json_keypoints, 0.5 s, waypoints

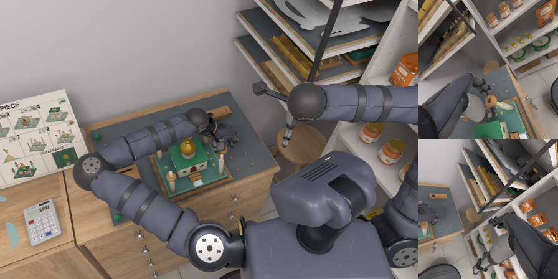R 330 0 444, 0 0 -100, 87 -50 0, 96, tips 15 -12 123, 21 106 124, 4 106 125, -13 107 122, -28 104 102. L 449 162 190, 0 3 -100, -54 84 2, 26, tips 15 -25 124, 23 -66 125, 6 -67 125, -10 -42 56, -22 -42 51. Base. Camera -198 250 1077, 61 -4 -79, -3 -100 2
{"right": {"points": [329.3, 0.3, 563.7, 279.4, 29.1, 443.5, 380.0, -28.6, 443.9], "thumb": [14.9, -12.0, 123.1], "index": [21.1, 105.7, 124.2], "middle": [4.0, 106.3, 125.3], "ring": [-12.5, 106.7, 121.6], "little": [-28.1, 104.4, 102.2]}, "left": {"points": [449.8, 158.9, 310.2, 437.1, 181.3, 190.7, 461.8, 142.7, 189.7], "thumb": [15.0, -25.3, 123.9], "index": [23.4, -65.5, 125.0], "middle": [6.5, -66.7, 124.8], "ring": [-10.0, -42.0, 56.2], "little": [-21.6, -41.6, 51.0]}, "base": [0.0, 0.0, 0.000]}

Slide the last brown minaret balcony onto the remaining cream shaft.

{"right": {"points": [330.1, 0.6, 564.2, 280.3, 29.2, 444.0, 380.8, -28.5, 444.5]}, "left": {"points": [447.8, 158.7, 297.5, 438.2, 174.7, 177.9, 454.6, 148.7, 177.1], "thumb": [15.6, -32.3, 122.6], "index": [23.3, -62.0, 124.2], "middle": [6.1, -63.3, 123.6], "ring": [-9.5, -40.8, 57.3], "little": [-20.9, -40.7, 51.6]}}
